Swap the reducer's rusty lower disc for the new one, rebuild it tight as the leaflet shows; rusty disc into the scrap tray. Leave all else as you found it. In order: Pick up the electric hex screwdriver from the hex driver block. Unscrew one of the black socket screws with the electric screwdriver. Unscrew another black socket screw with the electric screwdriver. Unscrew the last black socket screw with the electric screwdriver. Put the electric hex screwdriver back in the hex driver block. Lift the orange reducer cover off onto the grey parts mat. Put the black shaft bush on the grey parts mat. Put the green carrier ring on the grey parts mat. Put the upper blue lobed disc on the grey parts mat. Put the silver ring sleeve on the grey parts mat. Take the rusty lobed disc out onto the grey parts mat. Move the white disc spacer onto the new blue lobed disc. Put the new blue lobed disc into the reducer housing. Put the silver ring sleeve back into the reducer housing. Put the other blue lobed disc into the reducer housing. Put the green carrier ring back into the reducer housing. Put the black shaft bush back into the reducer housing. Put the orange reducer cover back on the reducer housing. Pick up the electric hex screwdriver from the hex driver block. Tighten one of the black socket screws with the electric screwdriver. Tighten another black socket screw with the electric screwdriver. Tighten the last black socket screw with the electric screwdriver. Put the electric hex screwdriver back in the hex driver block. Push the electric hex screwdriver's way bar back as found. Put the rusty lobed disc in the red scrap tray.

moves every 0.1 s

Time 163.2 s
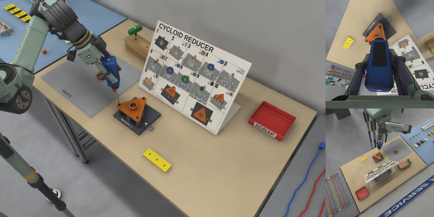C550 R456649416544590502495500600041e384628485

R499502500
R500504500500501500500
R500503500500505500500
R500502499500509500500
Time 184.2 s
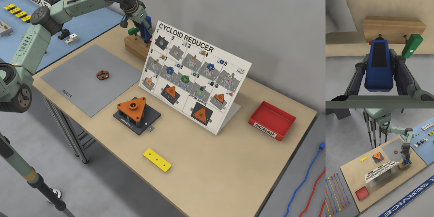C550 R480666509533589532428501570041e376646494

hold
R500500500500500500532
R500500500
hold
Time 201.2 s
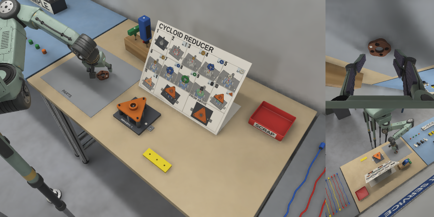C550 R426698476500588547400500500070e348636492

R500510500
R500509500
hold
hold
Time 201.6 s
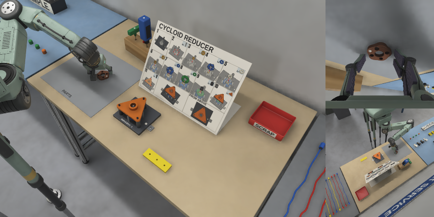C550 R426701476500588547400500500071e348637492

R500500500500500500460
R500500500500500500460
R500500500500500500460
R500500500500500500460
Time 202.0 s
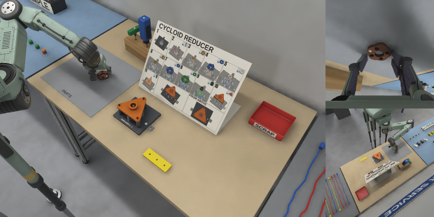C550 R426701476500588547400500500061e348637492

R500500500500500500460
R500500500500500500490
R500500500500500500490
R500500500500500500490
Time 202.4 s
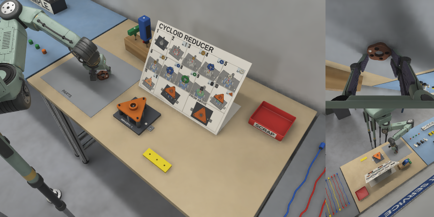C550 R426701476500588547400500500057e348637492

hold
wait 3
R500491500
R501479500
R502461499500502500500e495483492
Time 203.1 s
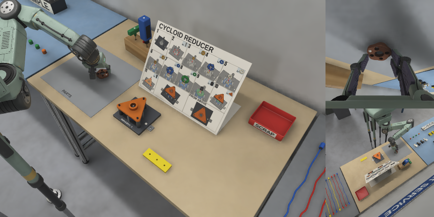C550 R426699476501588547400500500057e348636492

R505451496500504500500e498479490
R516450488500507501500e511479492
R528457480500510501500e526481493
R539473472500513500500e540484494
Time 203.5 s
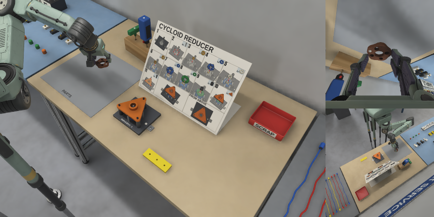C550 R431680473504588547400500508057e352628488

R546487466500515500500e547488495
R548496465500515500500e555502498
R549499464500515499500e559512499
R549501463500515499500
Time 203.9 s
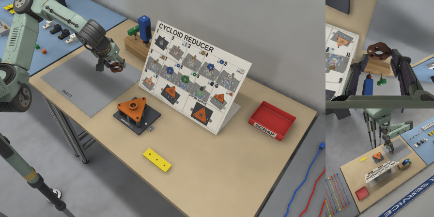C550 R449674459512588545404499527057e374627487

R549501463500515499500
R549500464500515499500
R549500464500515499500e543500481
R548500464500515499500e541500479
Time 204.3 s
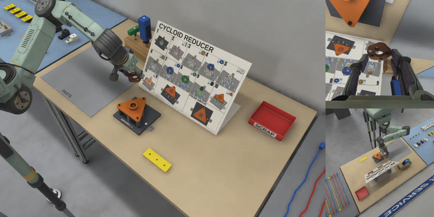C550 R472674442522588541413499549057e394628481

R548500464500514499500e544511481
R548500464500512499500e547519480
R545501467500509499500e542515476
R536500474500506499500e531506477
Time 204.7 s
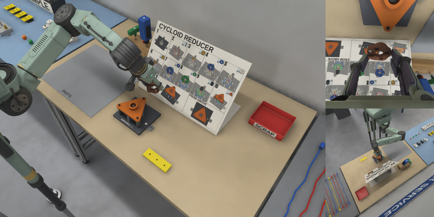C550 R491674427529589536422499563057e413633471

R525500482e519502483
R513501491
hold
hold
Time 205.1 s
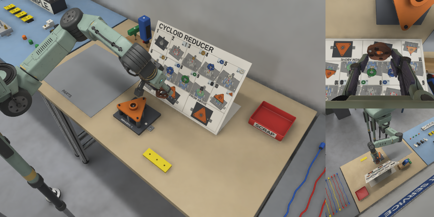C550 R498675422530588536424500565057e418633466

hold
hold
B500497500
B500493500
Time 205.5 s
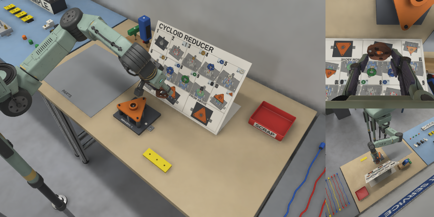C550 R498674422531588536424500565057e419633466

B500488500
B500483500
B500477500
B500473500
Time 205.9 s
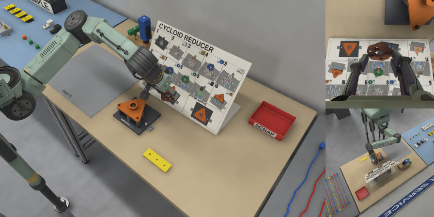C550 R504674417531588536424500565057e424633462

B500469500
B500466501
B500463501
B500459501
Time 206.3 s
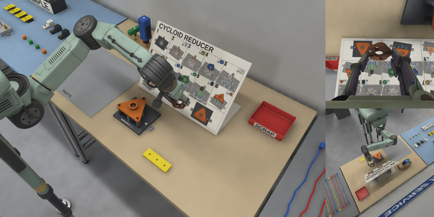C550 R515674408530588536424500565057e434633453

B500458500
B500457500
B500456500
B500454500
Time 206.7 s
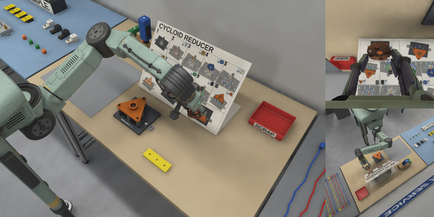C550 R527674398530588536424500565057e447633441

B500455500
B500455501
B501458501
B501459501
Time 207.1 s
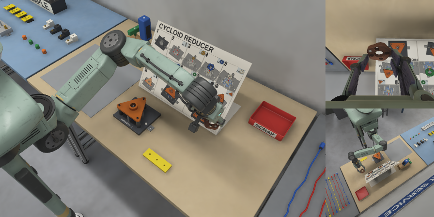C550 R543674385530588536424500565057e461633429

B500463500
B500465500
R500499500 B500469500
B500473500
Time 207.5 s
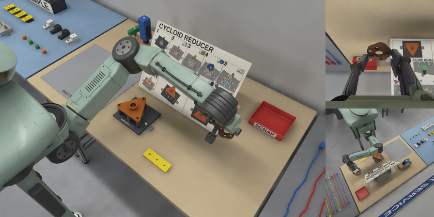C550 R554675376530588536424500565057e473633420

B500477500
B500482500
B500487500
B500493500
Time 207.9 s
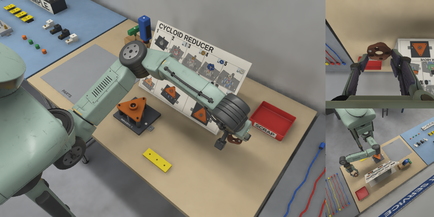C550 R559675371530588536424500565057e479633414

hold
hold
hold
hold
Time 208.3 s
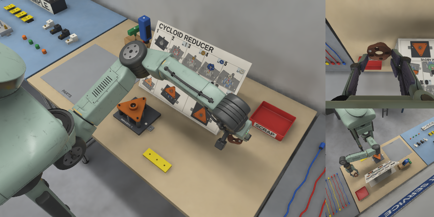C550 R559674371530588536424500565057e479633414

R507500503
R516501507
R528502517
R536503525e509507495
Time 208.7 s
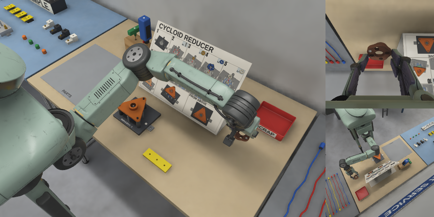C550 R567675376530589536424499564057e481635413

R541503531e510507493
R543503532500501499500e512508491
R543503533e514510489
R544503533e516510485
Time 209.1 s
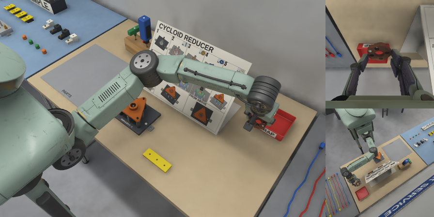C550 R585676389529589535424500565057e487638409

R544504533e519511480
R543507532e521513476
R540515530e521516475
R534522525
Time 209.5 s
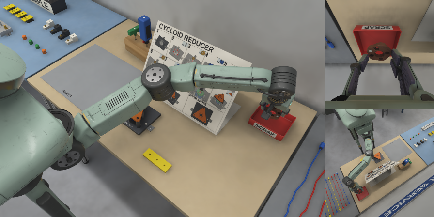C550 R600680400529589535424500565057e495644399

R523524516
R510520507
R503510502
hold
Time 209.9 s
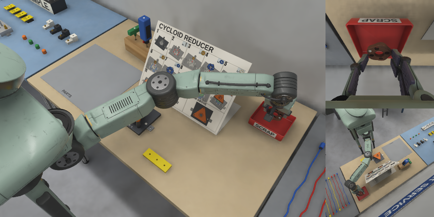C550 R606688405530588536424500565057e499649395

R500500500
hold
R500501500
R500506500
R500513500
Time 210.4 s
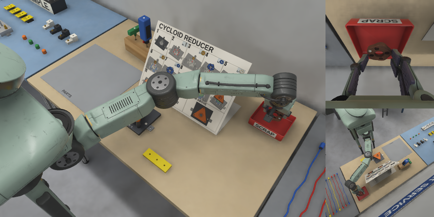C550 R606690405530588536424500565057e499650396

R499521500
R499525500
R499522500
R500515500
